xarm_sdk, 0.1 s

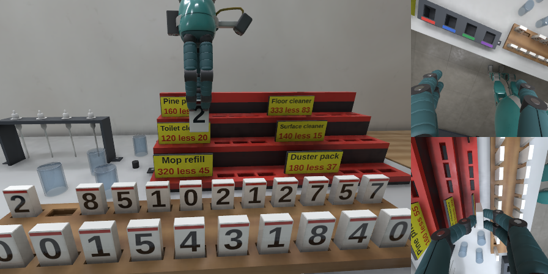R 499 -137 177, -4 1 -100, -95 30 4, 7, tips 0 -12 145, 12 12 146, -12 12 146. L 361 320 295, 0 0 -100, 0 -100 0, 126, tips 0 75 145, 12 -74 147, -12 -74 147. Base. Head -21 18. Camera 195 -34 215, 89 -34 -31, -36 -93 0
right.set_servo_cartesian([498.8, -137.4, 176.7, 177.7, 0.0, -107.6])
right.set_gripper_position(48)
right.move_thumb(0.0, -11.8, 145.2)
right.move_index(11.5, 12.3, 146.3)
right.move_middle(-11.5, 12.3, 146.3)
left.set_servo_cartesian([361.4, 319.9, 294.9, -179.9, -0.3, 0.0])
left.set_gripper_position(850)
left.move_thumb(0.0, 75.1, 145.4)
left.move_index(11.5, -74.1, 146.5)
left.move_middle(-11.5, -74.1, 146.5)
base.move(0.0, 0.0, 0.0)
head.move(-21.0, 18.0)

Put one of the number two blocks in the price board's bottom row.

right.set_servo_cartesian([499.1, -184.8, 142.0, 177.6, -0.3, -107.6])
right.set_gripper_position(0)
right.move_thumb(0.0, -0.4, 140.2)
right.move_index(11.5, 3.3, 143.0)
right.move_middle(-11.5, 3.3, 143.0)
left.set_servo_cartesian([361.2, 320.1, 295.1, -179.9, -0.3, 0.0])
base.move(-0.2, 0.1, 0.0)
